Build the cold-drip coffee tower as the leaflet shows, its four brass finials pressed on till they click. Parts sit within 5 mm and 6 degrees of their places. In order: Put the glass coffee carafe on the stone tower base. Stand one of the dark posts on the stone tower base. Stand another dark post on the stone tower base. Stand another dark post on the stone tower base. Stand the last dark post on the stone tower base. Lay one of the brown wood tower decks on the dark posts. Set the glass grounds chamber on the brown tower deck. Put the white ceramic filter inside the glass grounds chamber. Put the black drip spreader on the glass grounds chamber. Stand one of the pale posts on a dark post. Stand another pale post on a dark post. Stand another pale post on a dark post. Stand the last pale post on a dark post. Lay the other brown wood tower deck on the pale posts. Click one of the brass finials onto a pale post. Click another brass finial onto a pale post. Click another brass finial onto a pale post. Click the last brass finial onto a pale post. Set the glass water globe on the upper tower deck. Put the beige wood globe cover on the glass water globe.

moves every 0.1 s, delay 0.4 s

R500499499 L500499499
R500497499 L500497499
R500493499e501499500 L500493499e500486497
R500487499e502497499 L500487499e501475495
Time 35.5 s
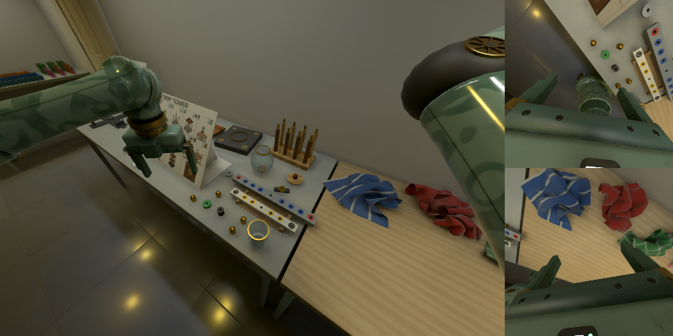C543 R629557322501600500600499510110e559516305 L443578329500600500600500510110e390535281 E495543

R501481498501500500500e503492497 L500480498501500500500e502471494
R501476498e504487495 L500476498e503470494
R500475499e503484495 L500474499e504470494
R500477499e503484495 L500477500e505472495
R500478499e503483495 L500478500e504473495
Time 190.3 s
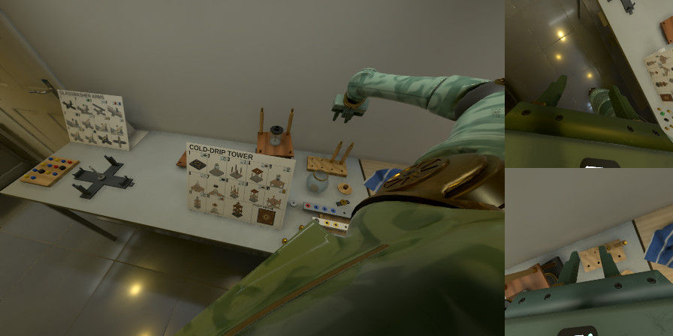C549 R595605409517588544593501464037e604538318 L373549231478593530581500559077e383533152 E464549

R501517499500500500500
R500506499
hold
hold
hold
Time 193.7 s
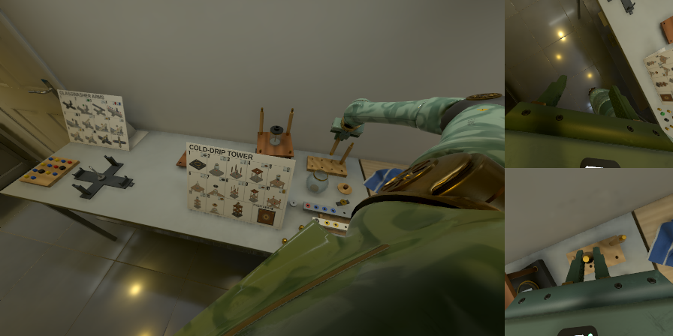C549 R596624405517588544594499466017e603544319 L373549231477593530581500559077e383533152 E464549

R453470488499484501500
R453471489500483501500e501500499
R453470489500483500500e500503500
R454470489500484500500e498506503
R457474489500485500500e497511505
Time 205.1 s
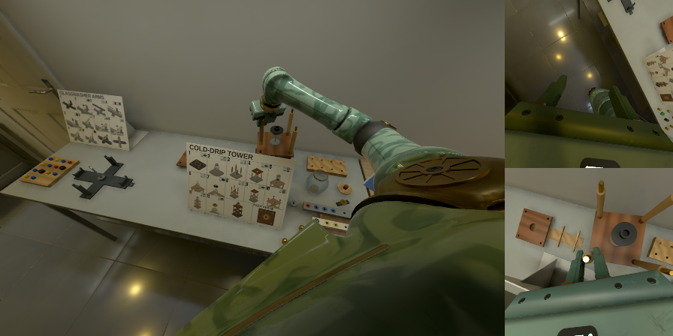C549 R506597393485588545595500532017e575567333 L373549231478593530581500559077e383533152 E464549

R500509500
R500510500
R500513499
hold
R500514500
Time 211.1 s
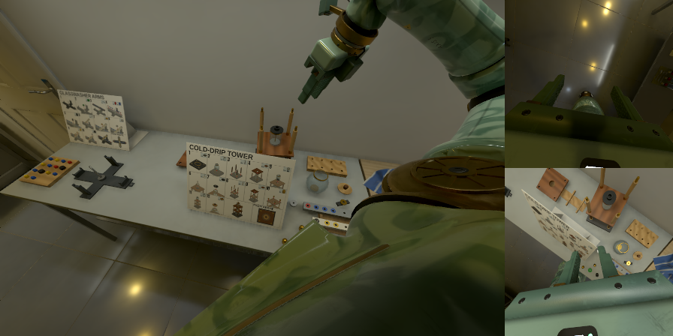C549 R531549350477592530580500560034e606532317 L339639203483598502510500599085e382542154 E464549

B500508481
R499499499 B501511475
B501513468
B501516462
B501518456
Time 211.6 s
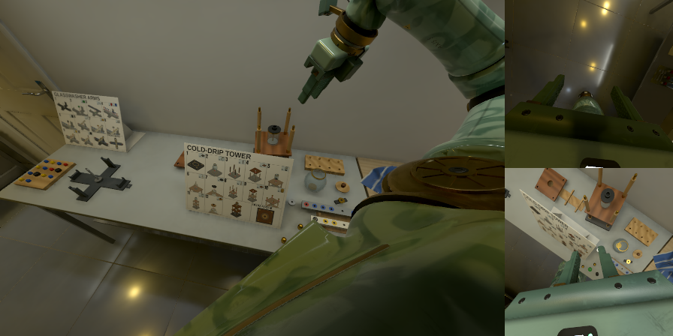C549 R531549350477593530580500560034e605532318 L339639203483598502510500599085e382542153 E464549

B501520451
B501523446
B502525441
B502526436
B503528432
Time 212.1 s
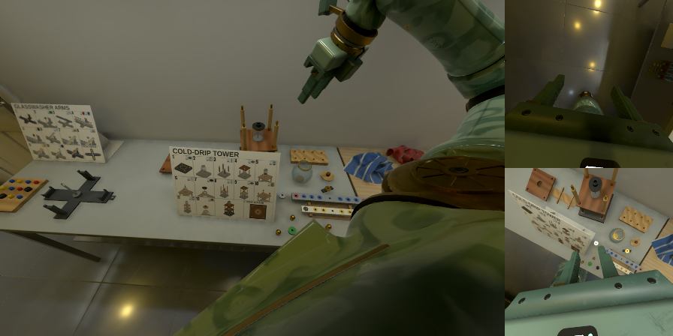C549 R531549350477593530580500560034e604533320 L339639203483598502510500599085e384542152 E464549

B503530428
B503531425
B503532422
B503533420
B503534417
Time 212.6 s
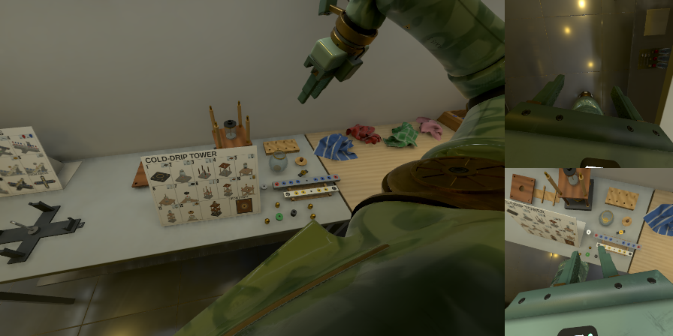C549 R531549350477592530580500560034e604533321 L339639203483598502510500599085e385542152 E464549

B503535416
B503535416
B503535416
B504535415
B504535415
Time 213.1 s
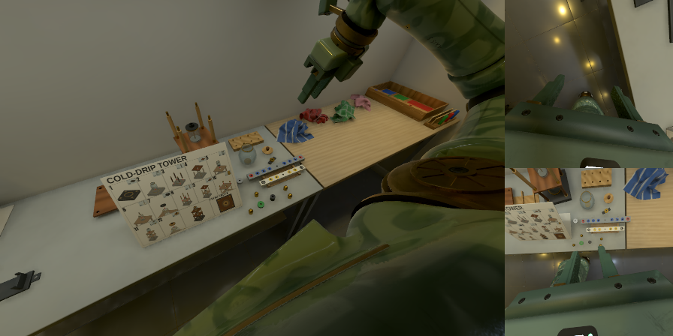C549 R531549350477592530580500560034e604533321 L339639203483598502510500599085e386542151 E464549

B503534417
B503534419
B503533422
B503531425
B503530428
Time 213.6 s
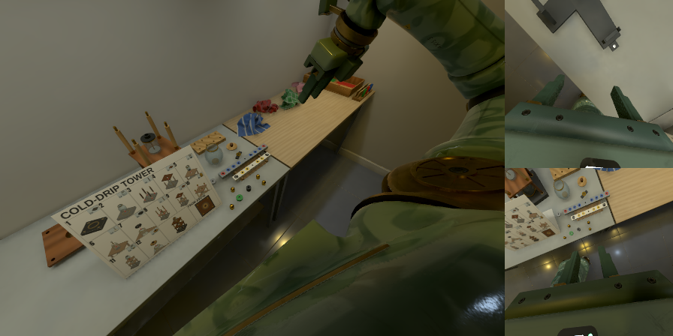C549 R531549350477592530580500560034e604532321 L339639203483598502510500599085e386542151 E464549

B502529430
B502527435
B502525440
B502523445
B501521449
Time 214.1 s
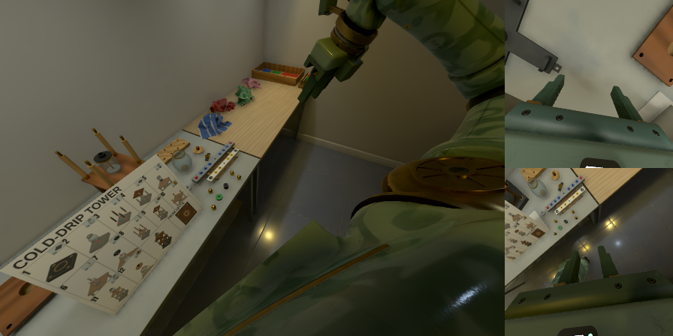C549 R531549350477592530580500560034e604533321 L339639203483598502510500599085e385542152 E464549

B501518455
B501516461
B501514467
B501511473
B500508480
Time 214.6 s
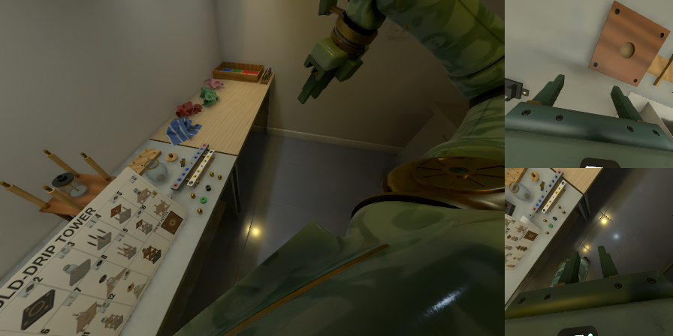C549 R531549350477593530580500560034e605533319 L339639203483598502510500599085e384542153 E464549

B500506486
B500503492
hold
hold
hold
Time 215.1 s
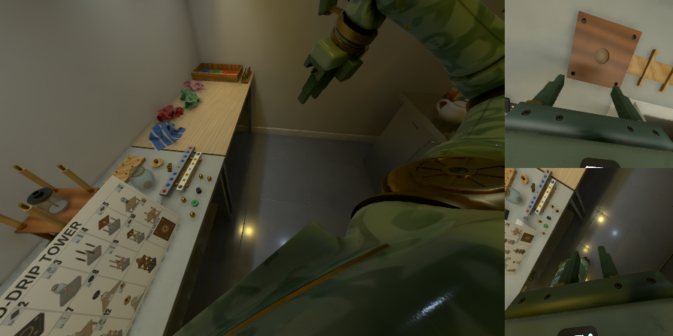C549 R531549350477593530580500560034e605533318 L339639203483598502510500599085e383542154 E464549

hold
hold
E506500
E524498
E552495
E584492
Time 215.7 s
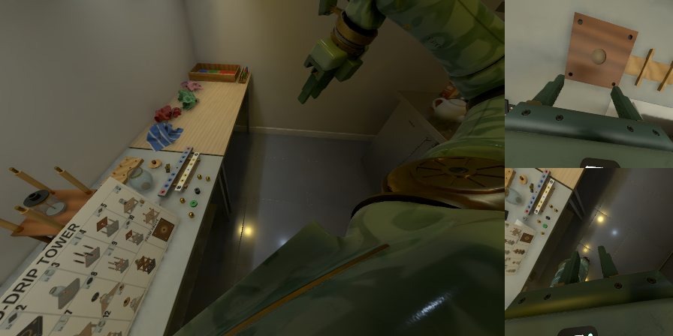C549 R531549350477593530580500560034e605533317 L339639203483598502510500599085e382542154 E464549

E613489
E636487
E652485
E659484
E657484
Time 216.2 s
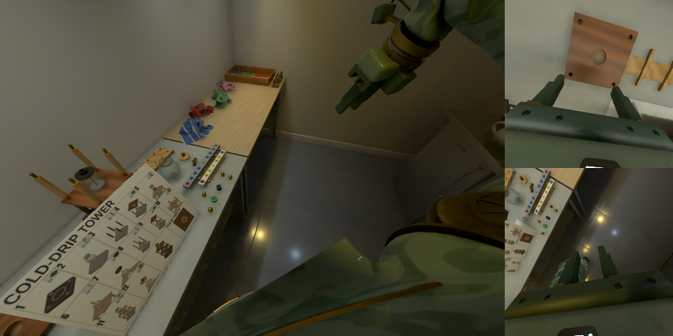C548 R559550339485593535592500539034e623533289 L337639241484598506534500594085e367543184 E477548

E647485
E628488
E603490
E571493
hold
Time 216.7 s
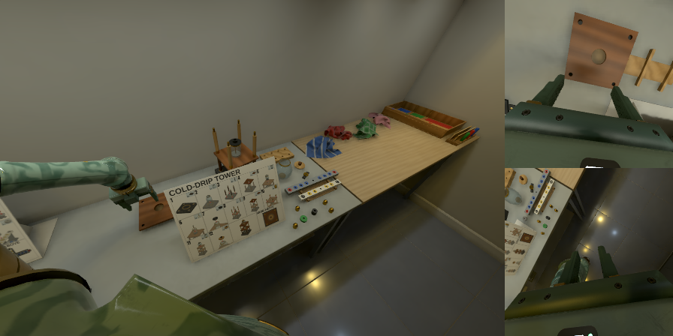C543 R620552258515593535591500459034e627535177 L398641354493598516592500540085e376545293 E524543

hold
hold
hold
hold
hold
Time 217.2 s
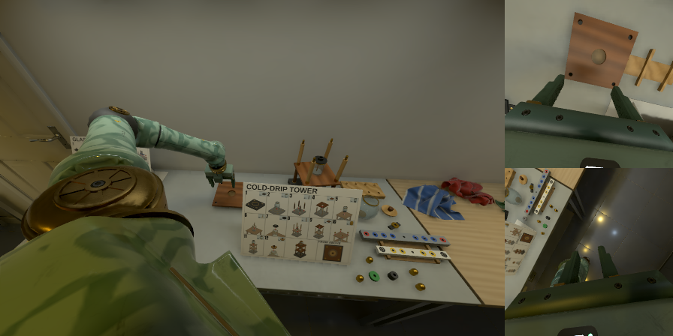C540 R621553201529593524564500423034e592536125 L464642385501598517600500495085e417546339 E551540

hold
L507499503
L514499508
L523499513500501500500
L530499517
L532501517
L529504516
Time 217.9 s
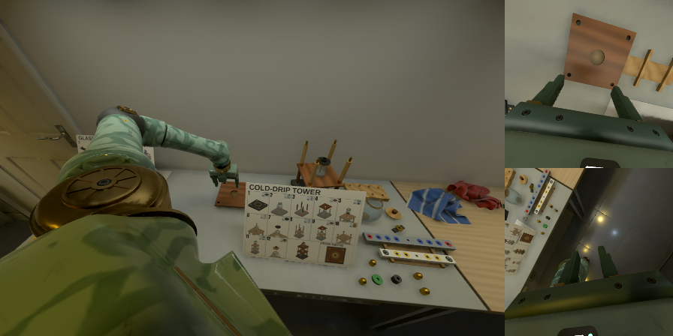C540 R621553200529592524563500422034e591536124 L467642386501598517600500494085e419546341 E551540

L522512512500501500500
L514518507
L506518503
L501515501
L499508500
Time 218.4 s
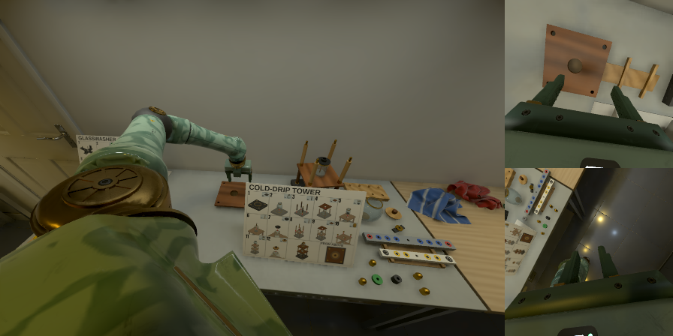C540 R620553200529593524563500422034e590536124 L482643395501599517600500493085e433549348 E551540

hold
hold
hold
L500508500
L500518501
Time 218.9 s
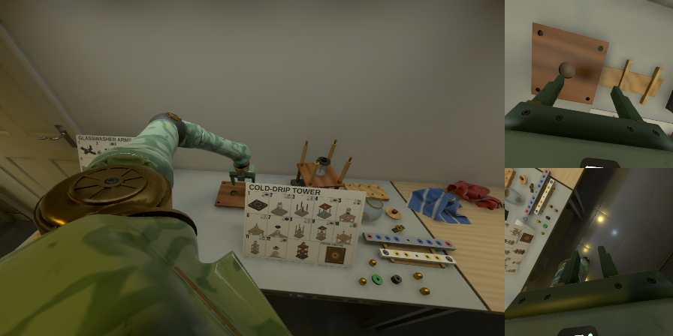C540 R620553200529593524563500422034e590536124 L485651396501599517600500492085e441553349 E551540

L500528501501500501500
L500533502e520517500
L499531501e519517499
L499524501e514515498
L499517500
L500511500
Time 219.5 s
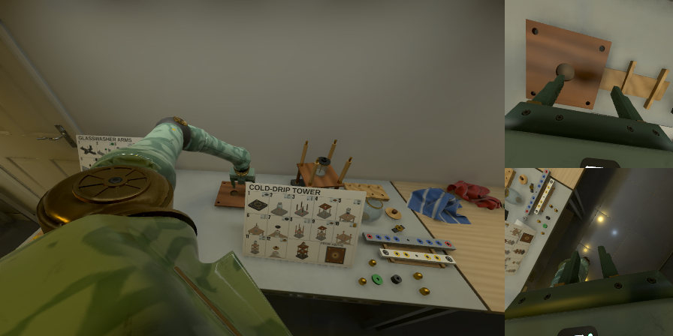C540 R620553200529593524563500422034e591536124 L485658397501598517600500492085e444557350 E551540

hold
L500500500
hold
hold
L500500500500500500460
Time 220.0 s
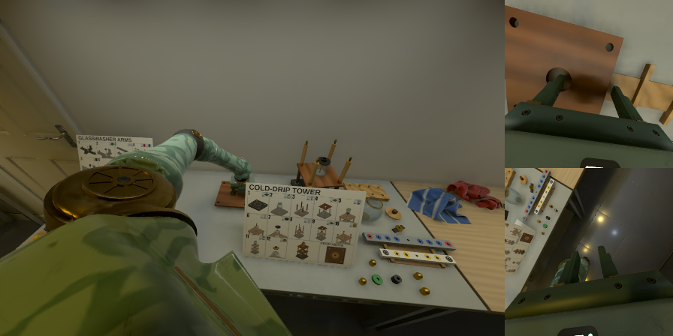C540 R620552200529593524563500422034e591536124 L485670397501598518600501492085e452564349 E551540

L500500500500500500460
L500500500500500500460
L500500500500500499490
L500499500500500499490
L499500500500500500490
hold
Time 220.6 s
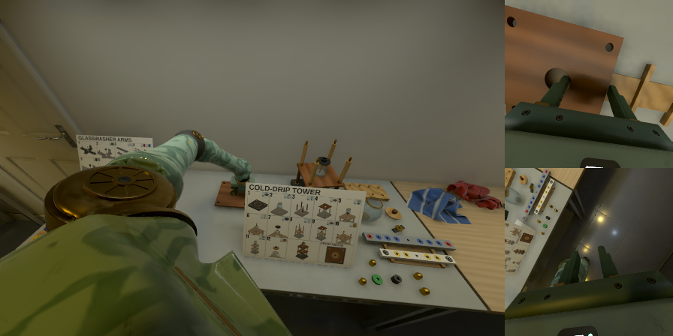C540 R620553200529593524563500422034e591536124 L485670397501598518600501492066e452565349 E551540

hold
hold
hold
hold
L500490499
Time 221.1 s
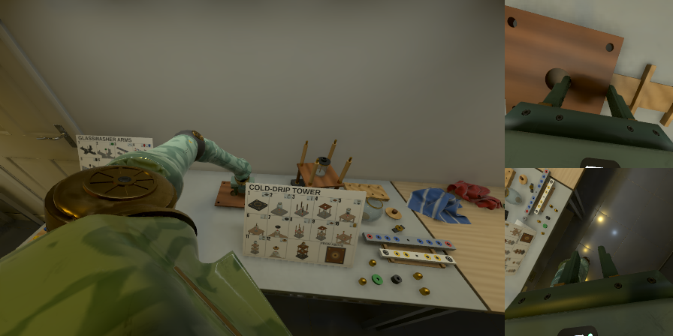C540 R620553200529593524563500422034e590536124 L484670397501598518600501492066e452565349 E551540

L500478500
L501464502500499500500
L502454503
L503448504500499500500
L503447505500498500500
L503446505
L504446505500499500500e486479498
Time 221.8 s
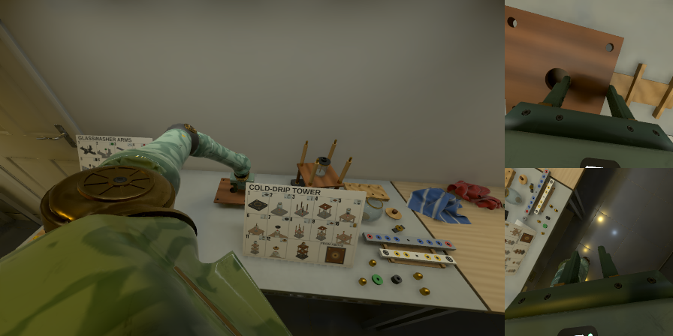C540 R620552199529593524563500422034e591536124 L485662397501598518600500493066e447559350 E551540

L504446505500498500500
L503446505
L503446506499498501500
L504445506
L504446506500498501500
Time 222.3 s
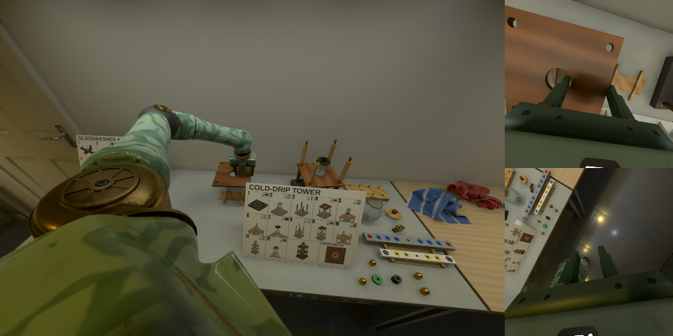C540 R620553200529593524563500422034e591536124 L486634400501598518600500495066e436547349 E551540

L504446505
L503448505500498500500
L503453504
L503464503500499500500
L502476503
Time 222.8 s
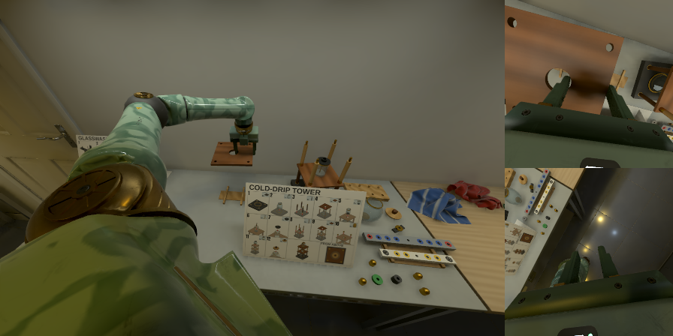C540 R620553200529593524563500422034e590536124 L488605403500598518600500499066e433540348 E551540

L501487501
hold
hold
hold
hold
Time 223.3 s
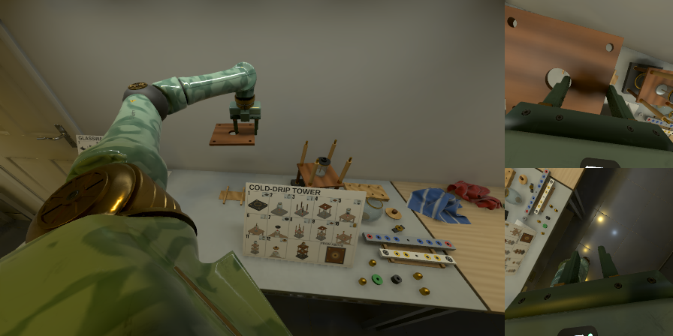C540 R620553200529593524563500422034e590536124 L490584405500598518600499501066e435535348 E551540

hold
B502498500
B506495500
L501499500500500501500 B510491499
B513488499
B517484499
B520481499
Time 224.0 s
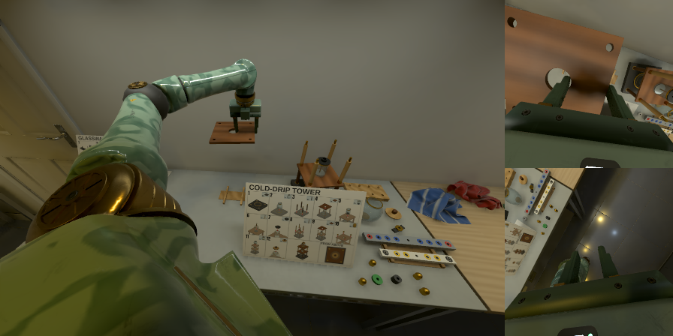C540 R621552200529592524563500422034e591536124 L490583405500598518600499501066e435535348 E551540

B523479499
B526477499
B528474499
B529472499
B531472499
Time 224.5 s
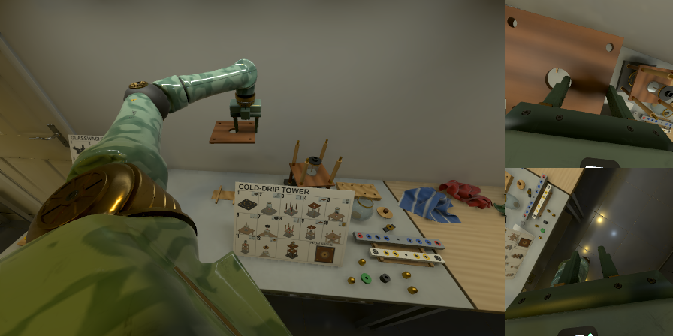C540 R621552200530592524563500422034e591536124 L490583405500598518600500501066e435535348 E551540

B532471498
B532470498
B531471499
B531472499
B530473498
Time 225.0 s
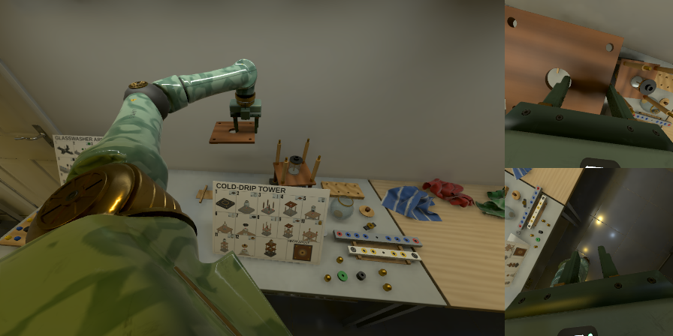C540 R620553200529593524563500422034e590536124 L490583405500598518600500501066e435535349 E551540

B528474498
B525476499
B523479499
L498499499 B520481499
B517484499
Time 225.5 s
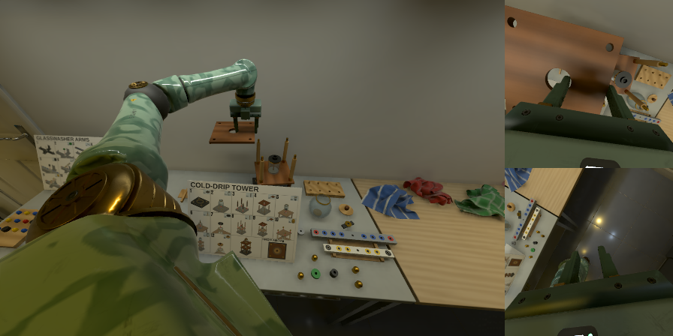C540 R620553200529593524563500422034e590536124 L490583405500598518600500501066e435535349 E551540

B513488500
B510492500
B506495500
hold
hold
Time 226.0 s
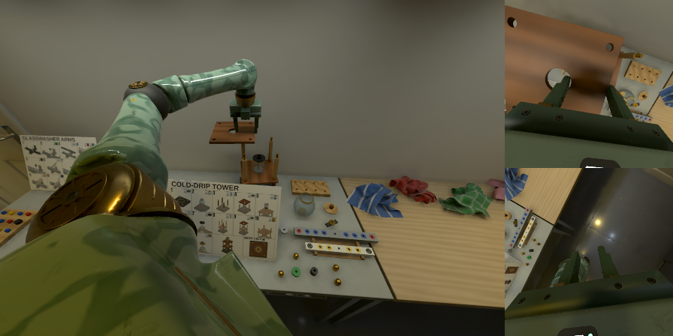C540 R620553200529593524563500422034e590536124 L490583405500598518600500501066e435535348 E551540

L505499505500497500500
L512501511500494500500
L515509512500493501500
L513516510501494501500
L507518506501497500500
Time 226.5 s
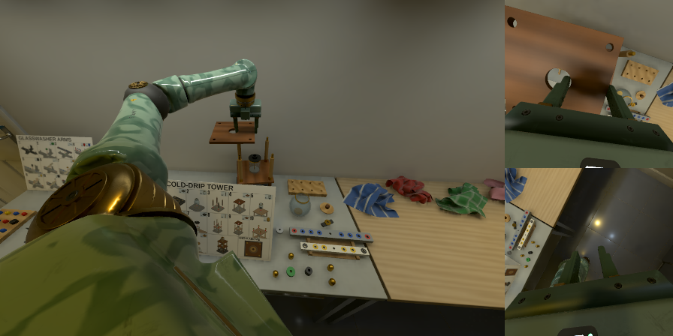C540 R620553200529593524563500422034e590536124 L490583405500598518600500501066e435535348 E551540

L501515502
L499509500
hold
hold
hold
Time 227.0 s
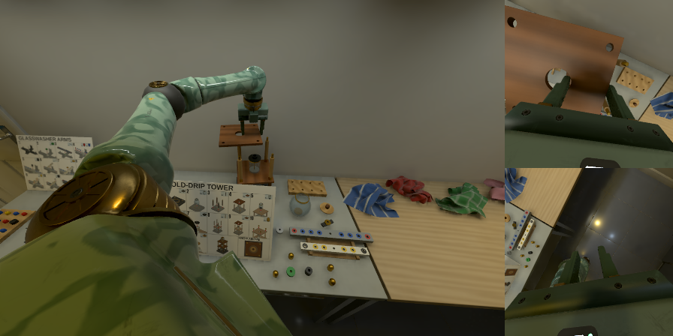C540 R620553200529593524563500422034e590536124 L495589410498598517599500511066e444535351 E551540

L508499498
L517500496
L527500494
L532501493
L528504494
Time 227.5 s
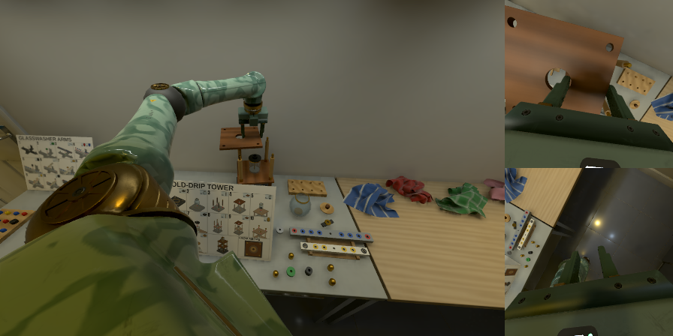C540 R620553200529593524563500422034e590536124 L496592410498598518599500511066e444536351 E551540

L518507495499501501500
L508510498
L502512499500500500500
L500511499
L499509500
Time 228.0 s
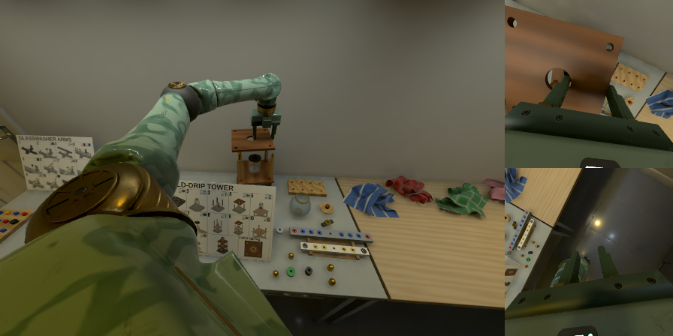C540 R620553200529593524563500422034e590536124 L509593408498598518599500511066e454536353 E551540

L499509499
L499510499
L500510500
L500509500
L499505499
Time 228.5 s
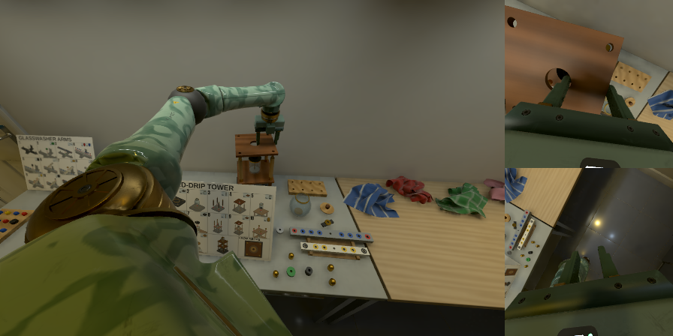C540 R620553200529593524563500422034e590536124 L511599407498599517599501511066e457538353 E551540

hold
hold
L500499500
hold
L500500500500500500516
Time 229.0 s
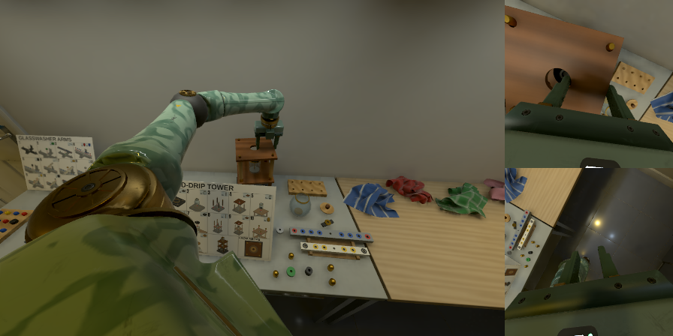C540 R620553200529593524563500422034e590536124 L511604407498599517599501511066e457540353 E551540

hold
L499499499
hold
L500498500
L500489500
